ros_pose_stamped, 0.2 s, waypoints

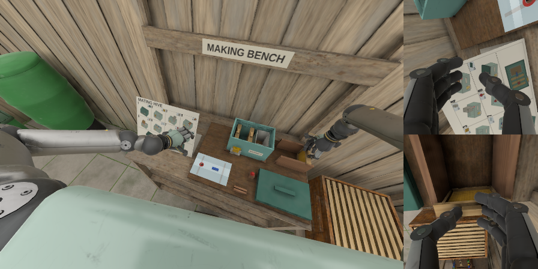R 597 -507 132, 1 0 -100, 99 -16 1, 28, tips 0 -22 144, 23 15 145, 0 24 146, -23 16 145. L 495 173 226, 67 -31 -67, -49 49 -72, 25, tips 0 22 145, 23 -21 147, 0 -21 147, -23 -21 147. Base. Head 12 54. Camera 125 15 805, 57 12 -81, 20 -98 0
right_pose: {position: {x: 0.5968, y: -0.5069, z: 0.1319}, orientation: {x: 0.763, y: 0.646, z: 0.003, w: 0.001}}
right_gripper: {position: 0.0279}
right_thumb: {thumb_x: 0.0000, thumb_y: -0.0218, thumb_z: 0.1439}
right_index: {index_x: 0.0230, index_y: 0.0146, index_z: 0.1451}
right_middle: {middle_x: 0.0000, middle_y: 0.0238, middle_z: 0.1460}
right_ring: {ring_x: -0.0230, ring_y: 0.0162, ring_z: 0.1454}
left_pose: {position: {x: 0.4954, y: 0.1728, z: 0.2257}, orientation: {x: -0.396, y: 0.825, z: -0.313, w: 0.256}}
left_gripper: {position: 0.0254}
left_thumb: {thumb_x: 0.0000, thumb_y: 0.0223, thumb_z: 0.1447}
left_index: {index_x: 0.0230, index_y: -0.0208, index_z: 0.1467}
left_middle: {middle_x: 0.0000, middle_y: -0.0208, middle_z: 0.1466}
left_ring: {ring_x: -0.0230, ring_y: -0.0210, ring_z: 0.1467}
base: {forward: 0.0000, left: 0.0000, turn_left: 0.000}
head: {pan: 0.202, tilt: 0.946}

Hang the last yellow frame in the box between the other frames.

right_pose: {position: {x: 0.5962, y: -0.5075, z: 0.1324}, orientation: {x: 0.763, y: 0.646, z: 0.002, w: 0.000}}
right_gripper: {position: 0.0136}
right_thumb: {thumb_x: 0.0000, thumb_y: -0.0151, thumb_z: 0.1420}
right_index: {index_x: 0.0230, index_y: 0.0137, index_z: 0.1447}
right_middle: {middle_x: 0.0000, middle_y: 0.0172, middle_z: 0.1450}
right_ring: {ring_x: -0.0230, ring_y: 0.0151, ring_z: 0.1455}
left_pose: {position: {x: 0.4956, y: 0.1726, z: 0.2256}, orientation: {x: -0.389, y: 0.828, z: -0.313, w: 0.256}}
left_gripper: {position: 0.0255}
left_thumb: {thumb_x: 0.0000, thumb_y: 0.0224, thumb_z: 0.1447}
left_index: {index_x: 0.0230, index_y: -0.0206, index_z: 0.1466}
left_middle: {middle_x: 0.0000, middle_y: -0.0209, middle_z: 0.1465}
left_ring: {ring_x: -0.0230, ring_y: -0.0211, ring_z: 0.1467}
base: {forward: -0.0001, left: -0.0008, turn_left: 0.000}
